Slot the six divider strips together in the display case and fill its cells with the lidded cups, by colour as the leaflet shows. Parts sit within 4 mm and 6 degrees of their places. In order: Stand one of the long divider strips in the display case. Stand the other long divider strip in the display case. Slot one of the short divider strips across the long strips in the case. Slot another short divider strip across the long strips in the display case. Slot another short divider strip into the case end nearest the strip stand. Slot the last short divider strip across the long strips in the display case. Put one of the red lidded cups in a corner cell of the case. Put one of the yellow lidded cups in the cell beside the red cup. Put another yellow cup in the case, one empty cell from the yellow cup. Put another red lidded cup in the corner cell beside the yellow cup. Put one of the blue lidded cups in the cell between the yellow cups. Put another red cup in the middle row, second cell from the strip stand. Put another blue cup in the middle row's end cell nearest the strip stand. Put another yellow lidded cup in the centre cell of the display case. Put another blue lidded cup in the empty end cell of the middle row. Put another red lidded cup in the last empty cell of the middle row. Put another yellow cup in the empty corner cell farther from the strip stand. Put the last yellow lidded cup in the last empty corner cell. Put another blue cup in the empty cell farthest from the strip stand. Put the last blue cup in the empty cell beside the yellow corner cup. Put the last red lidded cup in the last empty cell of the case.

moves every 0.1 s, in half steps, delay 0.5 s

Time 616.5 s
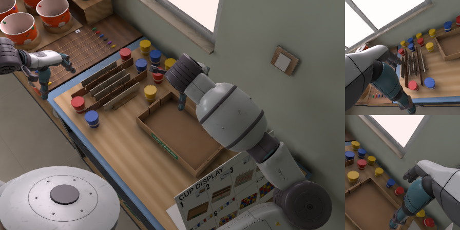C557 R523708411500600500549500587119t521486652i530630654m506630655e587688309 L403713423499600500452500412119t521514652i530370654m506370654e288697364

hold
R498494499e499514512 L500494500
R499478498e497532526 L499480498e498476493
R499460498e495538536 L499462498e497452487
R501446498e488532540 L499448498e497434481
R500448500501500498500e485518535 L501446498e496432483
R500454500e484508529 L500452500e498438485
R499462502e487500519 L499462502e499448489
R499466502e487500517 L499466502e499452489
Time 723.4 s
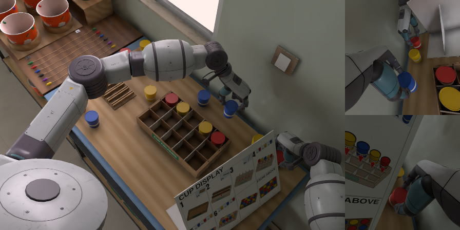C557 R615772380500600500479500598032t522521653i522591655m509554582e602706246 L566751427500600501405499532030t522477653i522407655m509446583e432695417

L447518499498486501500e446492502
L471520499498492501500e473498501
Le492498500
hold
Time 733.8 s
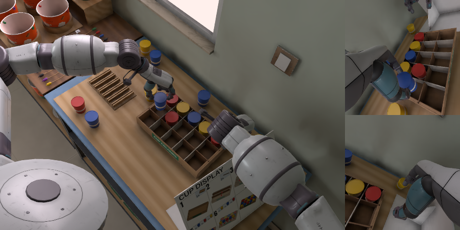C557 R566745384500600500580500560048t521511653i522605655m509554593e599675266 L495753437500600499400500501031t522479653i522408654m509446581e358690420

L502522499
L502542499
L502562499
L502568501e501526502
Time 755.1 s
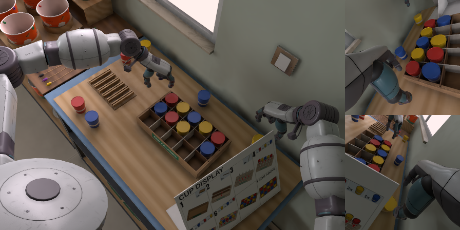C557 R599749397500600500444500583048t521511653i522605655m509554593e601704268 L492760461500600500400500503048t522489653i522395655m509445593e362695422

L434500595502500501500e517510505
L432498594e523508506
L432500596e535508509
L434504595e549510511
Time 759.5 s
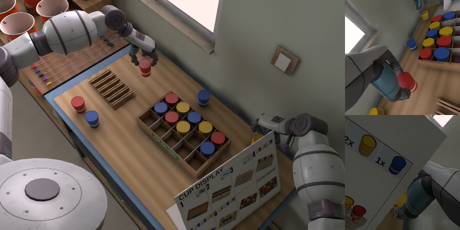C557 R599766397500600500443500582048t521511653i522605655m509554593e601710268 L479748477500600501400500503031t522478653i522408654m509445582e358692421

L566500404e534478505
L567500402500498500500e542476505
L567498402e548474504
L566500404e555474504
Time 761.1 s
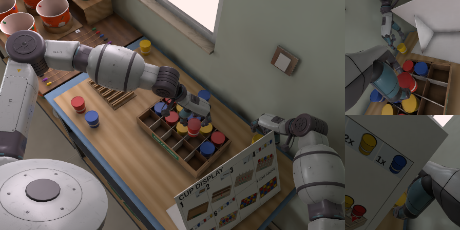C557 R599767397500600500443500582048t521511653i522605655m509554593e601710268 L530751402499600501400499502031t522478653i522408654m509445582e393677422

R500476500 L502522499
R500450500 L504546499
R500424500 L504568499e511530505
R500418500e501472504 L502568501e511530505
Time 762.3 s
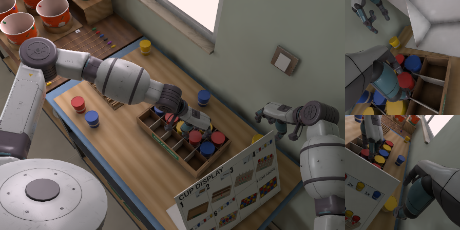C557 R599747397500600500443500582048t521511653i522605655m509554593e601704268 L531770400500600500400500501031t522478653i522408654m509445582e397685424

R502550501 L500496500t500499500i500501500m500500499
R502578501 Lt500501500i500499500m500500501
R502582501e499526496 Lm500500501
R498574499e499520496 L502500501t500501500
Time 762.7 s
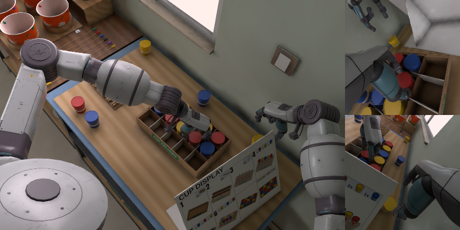C557 R599746397500600500443500582048t521511653i522605655m509554593e601703268 L531771400500600500400500501031t522478653i522408654m509445582e397687424

R498552499 L500496500t500501500i500499500
R498528499 L500476500t500503500i500497500
R500508500 L497454505500498500500t500507500i500492500m500501503
L484446537500488500500t500509500i500490500m500501507e472470497
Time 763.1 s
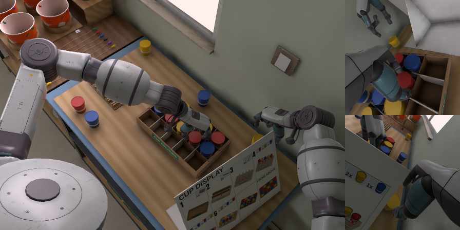C557 R599757397500600500443500582048t521511653i522605655m509554593e601707268 L531771400500600500400500501033t522479653i522407655m509445581e397687424

L467458570500476500500t500506500m500500507e457474497
R500500500 L458474597500468500500m500500506e445480498
L455490604500466500500t499501500m500500504e447492499
L455496608502466501500m500500503e453494498
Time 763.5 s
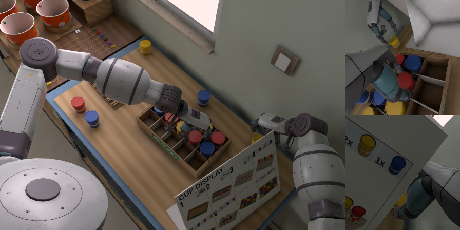C557 R599766397500600500443500582048t521511653i522605655m509554593e601710268 L532768400500600500400500501036t522482653i522404655m509445582e397686424

L454502606502466501500e455502499
L456498604502466501500e459500498
L453500603500466500500e466500497
L455498604500466500500
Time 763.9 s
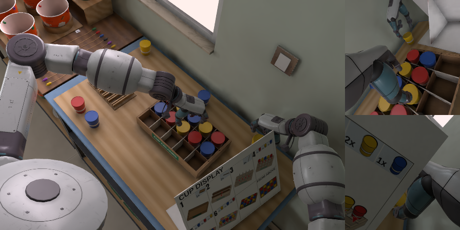C557 R599766397500600500443500582048t521511653i522605655m509554593e601710268 L525760414500600500401500484048t522489653i522396655m509446590e389681423

L454498606502466501500
L455500604502468501500e480506499
L455500604502468501500e486500498
L455500604502466501500e486502498
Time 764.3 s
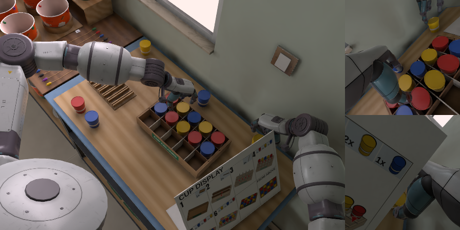C557 R599767397500600500443500582048t521511653i522605655m509554593e601710268 L516760436500600500408500462048t521489653i522395655m509446592e380681423

L456500604502466501500e494500498
Re499500502 L456498604502466501500e499502498
L456500604502466501500e500504500
L456494606502466499500e504502501
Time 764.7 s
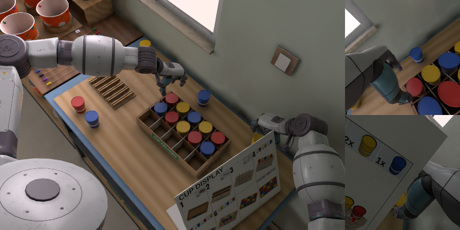C557 R599766397500600500443500582048t521511653i522605655m509554593e601710268 L507760457500600499419500441048t521489653i522395655m509446592e375682423

L453504603502468501500e512508503
L456500604502468501500e518504503
L457500602502466501500e526506505
L456500604502466501500e530506504
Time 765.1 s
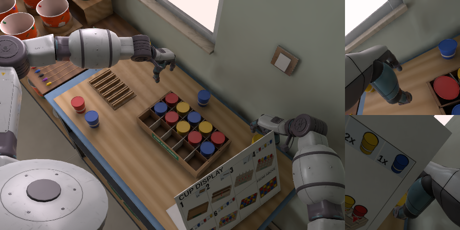C557 R599767397500600500443500582048t521511653i522605655m509554593e601711268 L498760478500600499435499424048t521489653i522395655m509446593e373683422

L456496606502466501500
L456500604502468501500
L457504602502468501500
L461508595502470501500
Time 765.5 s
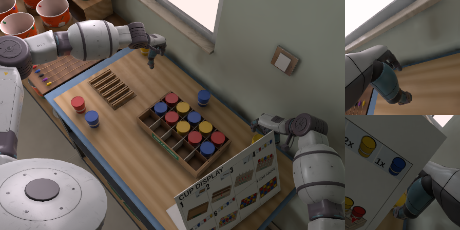C557 R599766397500600500443500582048t521511653i522605655m509554593e601710268 L489760499500600499454499411048t521489653i522395655m509446593e375683423

L466514582504472501500e555518502
L477522558504478501500
L489528534504486501500
L496522514
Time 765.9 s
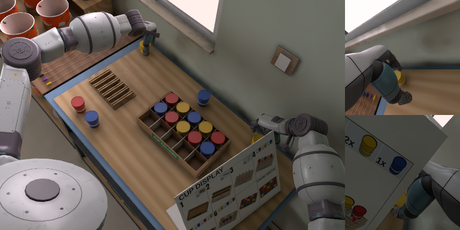C557 R599766397500600500443500582048t521511653i522605655m509554593e601710268 L480760520500600499476499403048t521489653i522395655m509446593e382686424

L501508504502498501500
L500500500
hold
hold
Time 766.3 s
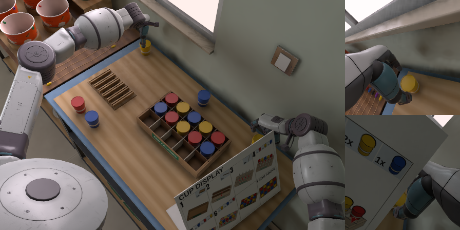C557 R599766397500600500443500582048t521511653i522605655m509554593e601710268 L473764535500600499493499400048t521489653i522395655m509446593e392690425

hold
R499516502t500502500i500499500 L503516497t500497500i499502500
R499530504t500506500i500495500 L505530495t500494500i499505500
R499534504 L505534495i500505500
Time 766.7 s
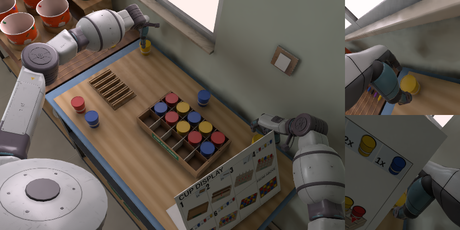C557 R599766397500600500443500582048t521511653i522605655m509554593e601710268 L473766536500600500495500400048t521489653i522395655m509446593e394692425

R501522502t500505500i500495500 L504524499t500495500i500505500
R500510500t500504500i500495500 L500510500t500496500i500505500
Rt500504500i500495500 Lt500496500i500505500
Rt500504500i500495500 Lt500496500i500505500
Rt500504500i500495500 L500500500t500496500i501505500
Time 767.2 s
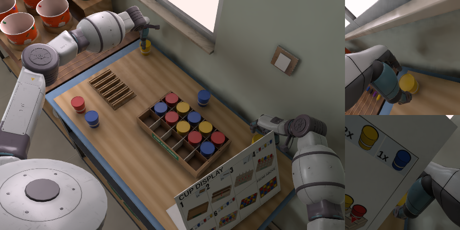C557 R599769397500600500443500582045t522513653i522603655m509554593e601712268 L473768535500600500495500400044t521487653i521398655m509446593e394694425

Rt500499500i500499500 Lt500501500i500501500
Rt500502500i500497500m500500499 Lt501497500i501503500m500500499
Rt500505499i500494499m500499496 Lt501495499i501505499m500501496
R500486500
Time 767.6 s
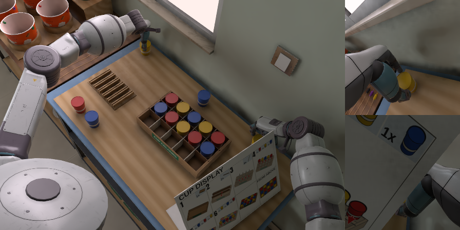C557 R599772398500600500443500582036t522519653i522596655m509554593e601713268 L474772535500600500495500400036t521481653i521404655m509446593e395695425

R500462500t501507499i501494499m500500496e501484502 Lt500494499i500506499m500500496
R500428500m500500496e502472501 Lt500494500m500500496
R499400498500498500500m500500496e502458499 Lm500500496
R497382497t500506500m500500496 Lm500500496
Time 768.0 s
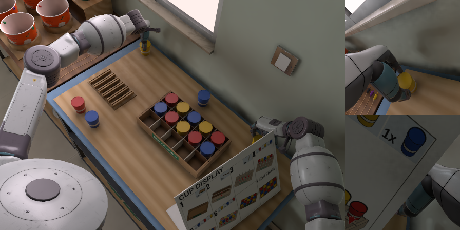C557 R599772398500600500443500582034t521520653i522594655m509554593e601713268 L474772535500600500495500400034t521480653i522406655m509446592e395695425

R494378498
R494378500m500501497 Lm500499497
R492378498e498454508
R489378495e497452510
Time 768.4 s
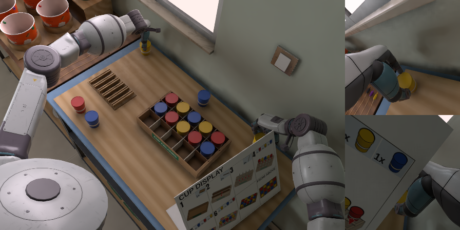C557 R599765398500600500443500582031t522521653i522593654m509554587e601710268 L474772535500600500495500400031t522479653i522408654m509446587e395695425

R483378494e497454512
R481390493500508500500e497458503
R481404495500522500500e500460494
R481416495500534500500e498460483
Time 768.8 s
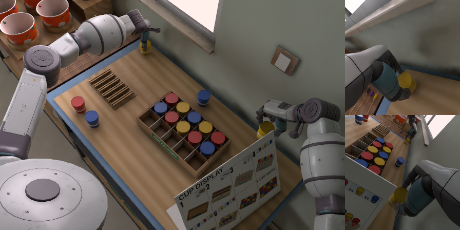C557 R598741398500600500443500582031t522522653i522592654m509554583e601702269 L474772535500600500495500400031t522478653i522408654m509446583e395695425

R477430492498540501500
R473430491500540500500
R468432490500540500500
R458440487500540500500
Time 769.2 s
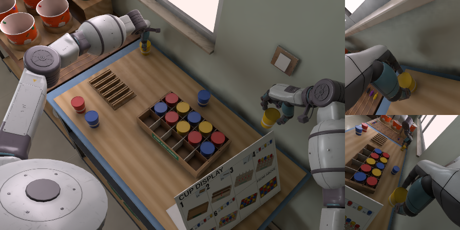C557 R595718397500600500444500583031t522522653i522592654m509555582e601693270 L474772535500600500495500400031t521478653i522408654m509445581e395696425

R449448483500540500500
R439464480500540500500e496468476
R433478479500542500500
R429492478500542500500
